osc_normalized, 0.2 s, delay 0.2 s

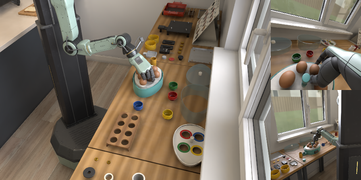R 477 286 96, 3 33 -94, 100 -6 1, 25, tips 20 26 148, 20 86 150, 8 54 76, -13 51 68. Base. Camera 1420 -423 957, -65 42 -63, 55 83 -1

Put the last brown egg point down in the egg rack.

[0.000, 0.000, 0.063, 0.000, 0.000, 0.000, 0.53, 0.000, 0.000, 0.000, 0.000, 0.000, 0.000, 0.000, 0.000, 0.000, 0.000, 0.000, 0.000, 0.000, 0.000, 0.000]
